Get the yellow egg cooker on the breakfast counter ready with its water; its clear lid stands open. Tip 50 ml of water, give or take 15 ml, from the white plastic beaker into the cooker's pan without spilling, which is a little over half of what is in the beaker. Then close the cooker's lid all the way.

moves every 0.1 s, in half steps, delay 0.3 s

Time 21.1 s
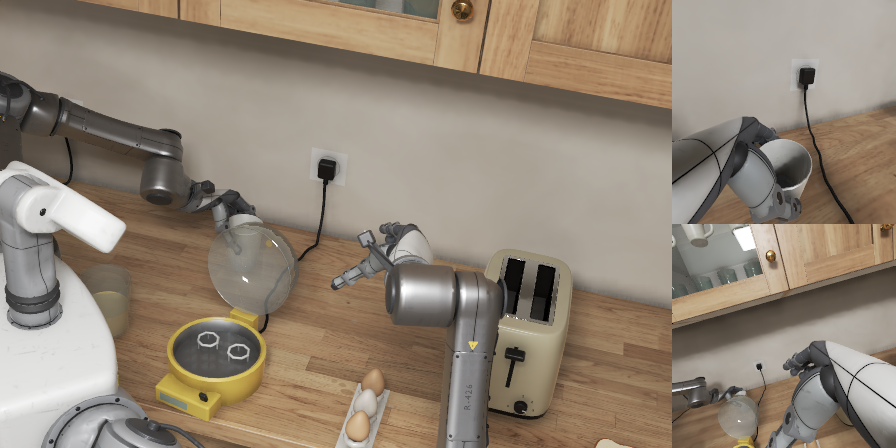C534 R525710547445560558563484576104t509490633i525612635m507613635r489613631e546761458 L475797678554582481467501406061t512487634i526410636m506409636r489413631e365715648

Lt497485498
L499496496t497485498
L499496496t497485498
Lt497485498i499509499
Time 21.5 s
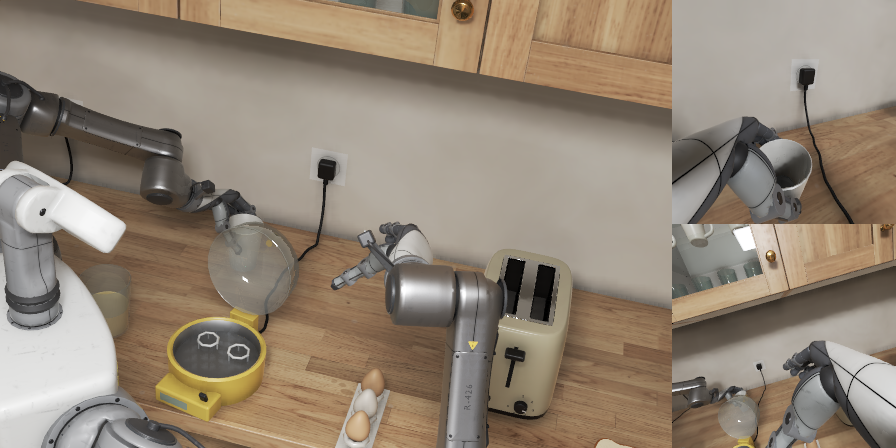C534 R525710547445560558563484576104t509490633i525612635m507613635r489613631e546761458 L476797678554582481467501406061t512487634i526410636m506409636r489413631e365715648

R497500500 Lt497488499i499507500m500503500
R489506516499498498500 L499496496t499495500i500502500m500501500r500501500
R480514536496496498500 L496494495t500501500i500499500m500499500r500499500
R470520553494496495500 L496494495
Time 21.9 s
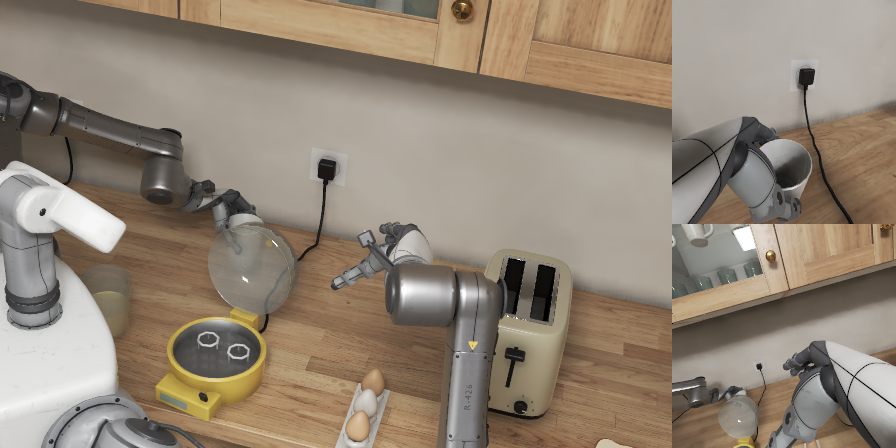C534 R525710547445560558563484576104t509490633i525612635m507613635r489613631e546761458 L476797678554582481467501406061t512487634i525410635m506409636r489413631e365715648

R466524564494496495500e498496552 L496496495i500499500m500499500r500499500
R462528572492496496500e495496562 L498496497t500501500i500499500m500499500r500498500e504496502
R458532580491494495500e491494567 L498494497t500502500i500497500m500497500r500497500
R456532584489494493500e489490571 L498492497t499507500i500494500m500494500r500492500
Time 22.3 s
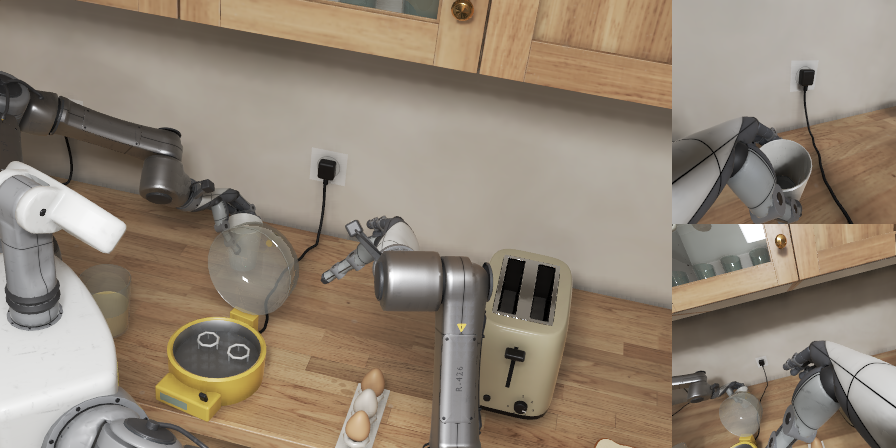C534 R520714556445563554560486578104t509490633i525612635m507613635r489613631e546760463 L475796678554582481467501406065t512489634i526409635m506408636r489412631e364715648

R455532585489494493500e487492571 L495492496t499509500i500492500m500491500r500489500
R453532587492494493500e482490572 L488482501t498510500i499490500m500490500r500487500
R453532587492494493500e478490573 L481470505t498510500i499490500m500490500r500488500
R453534587491494495500e475488575 L475462504t498510499i499493500m500490499r500490500
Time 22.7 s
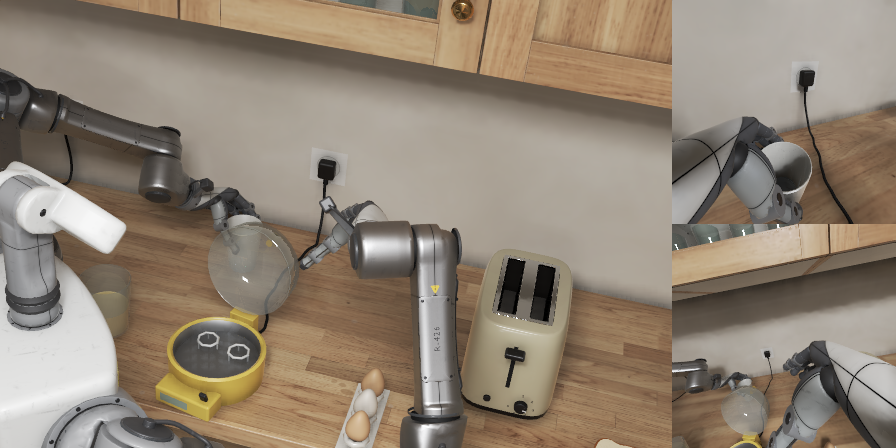C534 R512721574445569546556490582104t509490633i525612635m507613635r489613631e545758477 L475796678554582481467501406074t511494634i526403636m507403636r489406631e364713647

R453534587489494493500e472486575 L474458502t499508499i500493499r500491500
R456532587489494493500e469486572 L469452506
R456532587492494493500e465482573 L466444506
R455534583492494493500e471474560 L468436492
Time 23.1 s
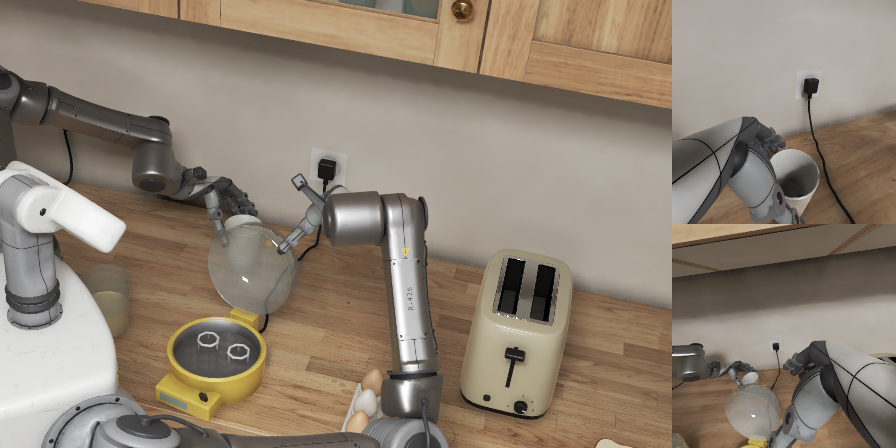C534 R502729593446575538551494586104t509490633i525612635m507613635r489613631e540755493 L471789679554582481467501406100t509507633i525391636m507390635r489391631e361709645

R455536575494494495500e483454546 L472430474
R459538562495496496500e492452529 L484434457
R464544545498500497500e493464521 L498446446
R468548530499500498500e491490515 L505462451
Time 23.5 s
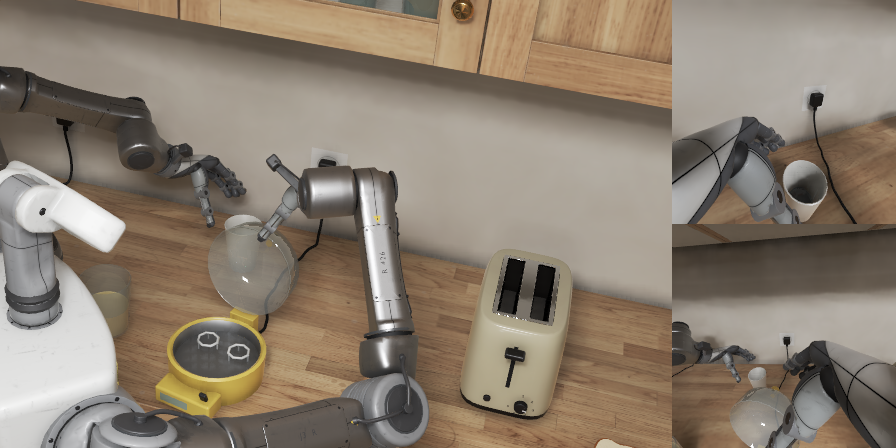C534 R492737612448580529546498589104t509490633i525612635m507613635r489613631e534750508 L464777680554582482467501406104t509510633i525388635m507388635r489387631e354702640

R470548520e485514517 L505474464
R475542514 L500486480
R479532509 L500494490
R488518501
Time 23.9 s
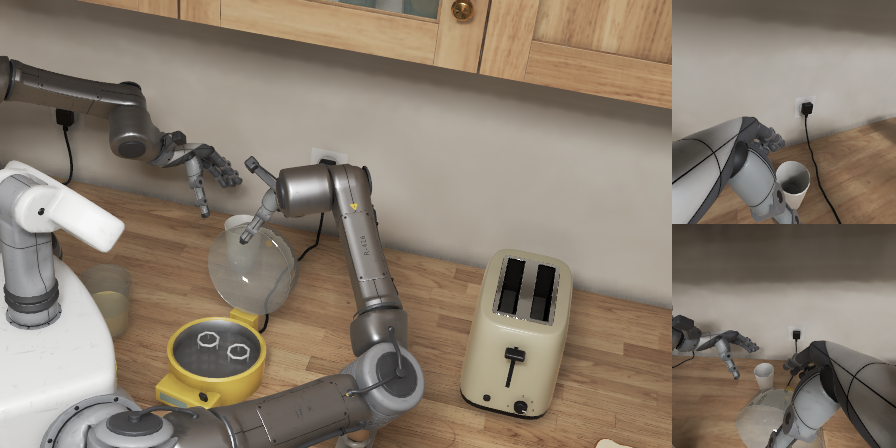C534 R484748622449582525544500590104t509490633i525612635m507613635r489613631e532743513 L463767670554582482467501406104t509510633i525388635m507388635r489387631e349696635

R495504496
R499498496
hold
hold
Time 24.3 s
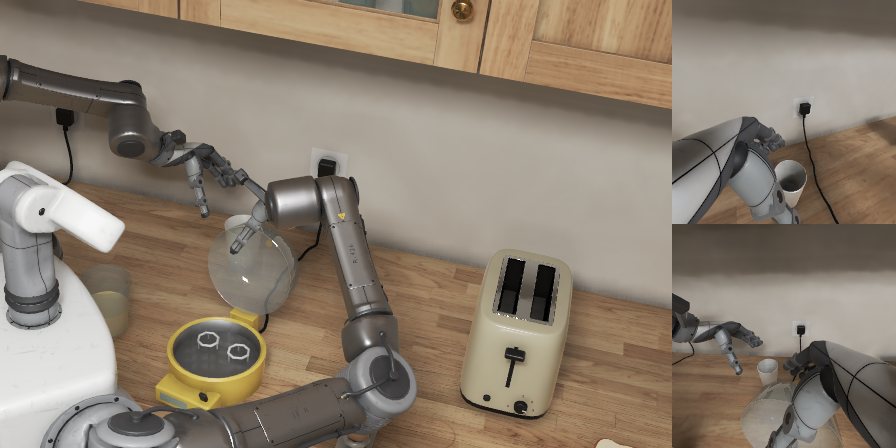C534 R481754624449582526545500590104t509490633i525612635m507613635r489613631e530747515 L463766669554582481467501406104t509510633i525388635m507388635r489387631e348696634

hold
R499496496
R498496494
R498496494
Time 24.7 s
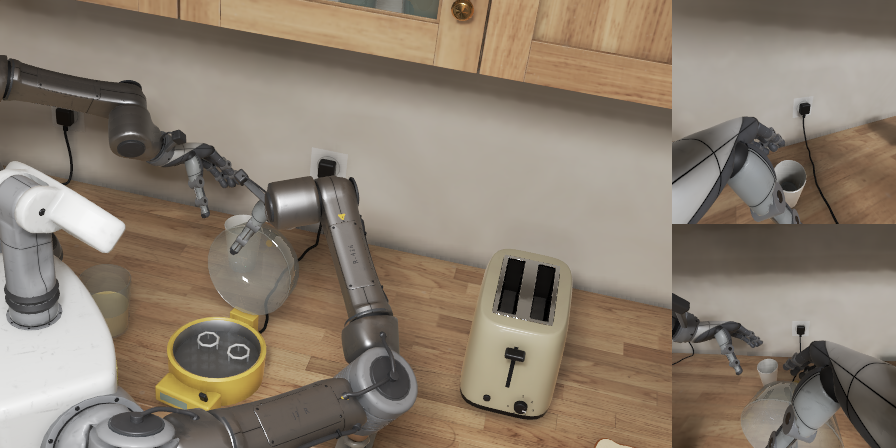C534 R481754624449582526545500589104t509490633i525612635m507613635r489613631e530747515 L463766669554582481467500406104t509510633i525388635m507388635r489387631e348696634

hold
hold
R492500483
R486500468
